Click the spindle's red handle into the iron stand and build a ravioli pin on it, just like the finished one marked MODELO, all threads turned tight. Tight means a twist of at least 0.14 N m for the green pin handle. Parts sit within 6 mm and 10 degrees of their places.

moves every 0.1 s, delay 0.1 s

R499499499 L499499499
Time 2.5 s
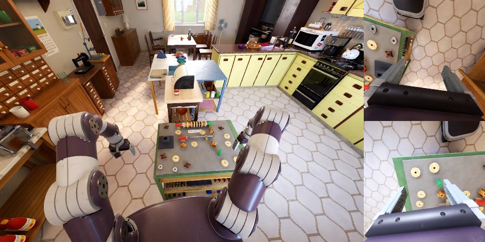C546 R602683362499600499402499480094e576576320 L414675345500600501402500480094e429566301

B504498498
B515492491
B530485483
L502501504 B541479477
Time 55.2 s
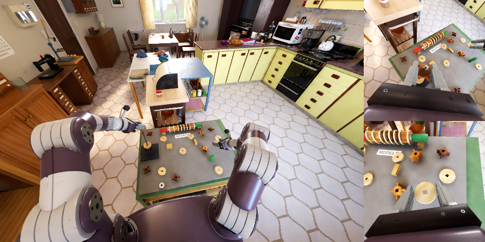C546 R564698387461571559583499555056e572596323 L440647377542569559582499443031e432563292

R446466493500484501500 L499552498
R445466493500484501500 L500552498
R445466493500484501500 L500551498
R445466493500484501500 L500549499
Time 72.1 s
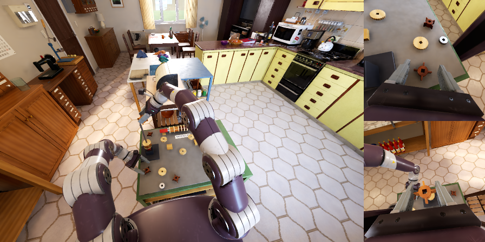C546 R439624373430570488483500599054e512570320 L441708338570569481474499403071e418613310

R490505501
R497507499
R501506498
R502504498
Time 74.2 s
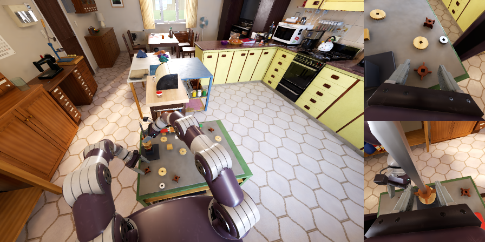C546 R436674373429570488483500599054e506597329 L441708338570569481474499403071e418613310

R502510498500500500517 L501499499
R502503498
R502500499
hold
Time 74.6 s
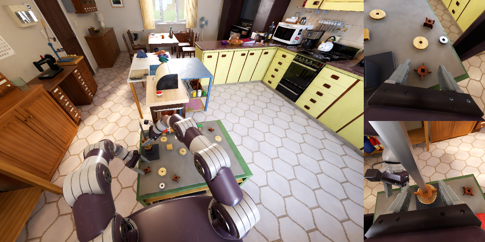C546 R436677373429570488483500599071e506599329 L441708338570569481474500403071e418613310

hold
hold
R505497500
R511496501
R519496502
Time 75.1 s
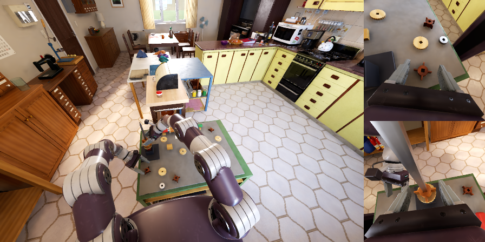C546 R438677373429570488484500599071e507598330 L441708338570569481474500403071e418613310

R527497503
R536501503
R542507503500501500500
R545515502500502500500
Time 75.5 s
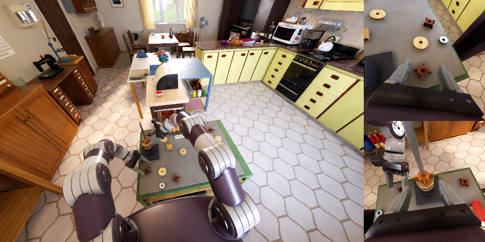C546 R451678375429569489484500599071e514595331 L441708338570569481474500403071e418613310

R548523501500503499500
R548528500500504499500
R548531500500504500500
R548532499500503500500
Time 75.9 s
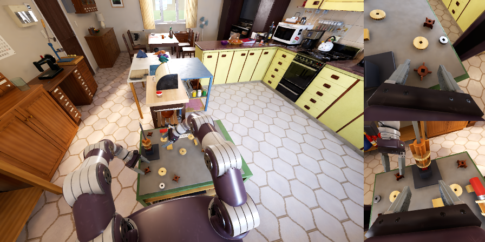C546 R472689376428570493490499599071e525598334 L441708338570569481474500403071e418613310

R548532499500504500503
R547532500500504499500
R546531500500504499500
R540527499500503499500
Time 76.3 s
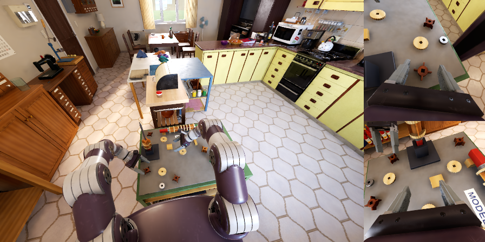C546 R491703376428569497495500600074e537607336 L441708338570569481474500403071e418613310

R533522499500503499500
R523515500
R515510499500501500500
R508504500
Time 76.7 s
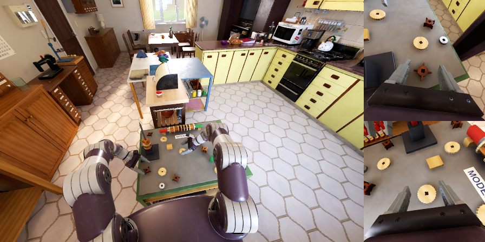C546 R502710376428570498498500600074e543613337 L441708338570569481474499403071e418613310

hold
hold
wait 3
R499499499
R498499499
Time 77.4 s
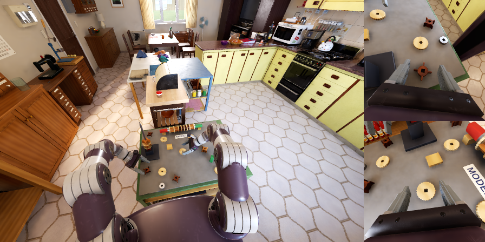C546 R503711376428570498498500600074e544614337 L441708338570569481474499403071e418613310

hold
hold
hold
R499502499
R497507499
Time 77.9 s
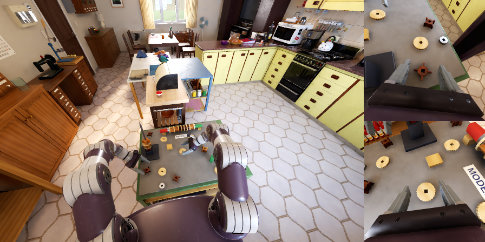C546 R502711376428570499498500600074e543614337 L441708338570569481474499403071e418613310

R495512499
R496513499
R498510499
R499506500e499505504
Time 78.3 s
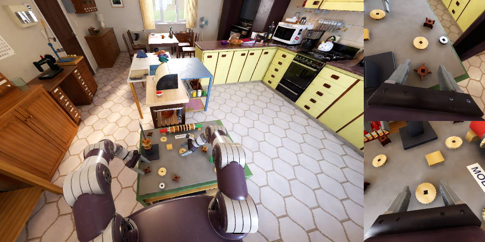C546 R500716376428570498498500600074e542619338 L441708338570569481474499403071e418613310

hold
hold
hold
R500499499500500500477
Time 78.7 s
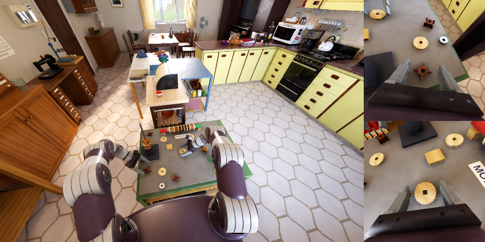C546 R500717376428570498498500600074e542619339 L441708338570569481474499403071e418613310

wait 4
R501499499500500500493
hold
hold
R500499499500500500504
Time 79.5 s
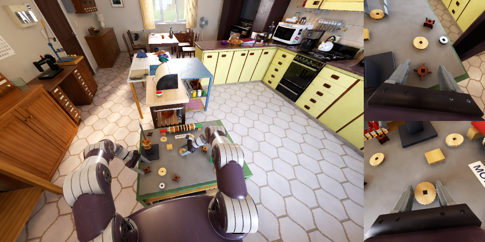C546 R500717376428570498498500600056e542619339 L441708338570569481474499403071e418613310

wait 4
R500494499
R499488499
R496479499
R492471498500499500500
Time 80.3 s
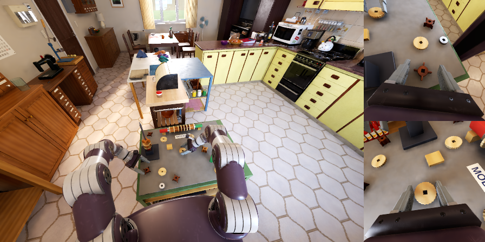C546 R499713376428570499498500600056e542615338 L441708338570569481474499403071e418613310

R486462497500498500500
R480456497500497500500
R475452497499497500500
R470450496499496501500
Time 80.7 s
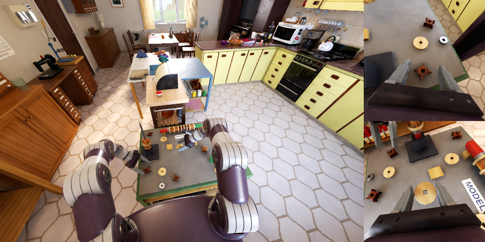C546 R492696376429570497495500600056e537599336 L441708338570569481474499403071e418613310

R468450496500496501500
R468450497500496500500
R469450497500496500500
R469449496500496501500
